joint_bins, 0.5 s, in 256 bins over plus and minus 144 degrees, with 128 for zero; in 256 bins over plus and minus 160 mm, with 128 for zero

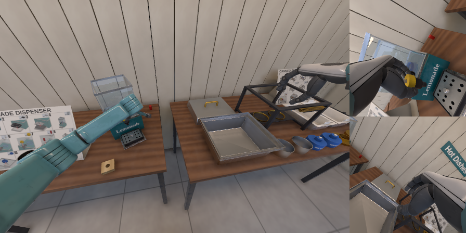R joints 75 67 -37 108 72 -71 19, 553 -337 403, 30 8 -95, 92 25 31, 47, tips 15 16 125, 21 78 126, 4 78 125. L joints 60 33 -51 89 4 -97 47, 613 332 183, 1 45 -89, -91 -37 -19, 41, tips 15 -19 125, 21 -75 126, 4 -75 125. Torso joints 298. Base. Head 6 40. Camera 156 9 603, 76 9 -65, 11 -99 0

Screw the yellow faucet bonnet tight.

128 128 128 128 128 128 128 125 128 128 128 128 128 128 128 128 128 128 128 128 128 127 128 128 82 128 123 128 128 133 128 128 132 128 128 128 128 128 128 128
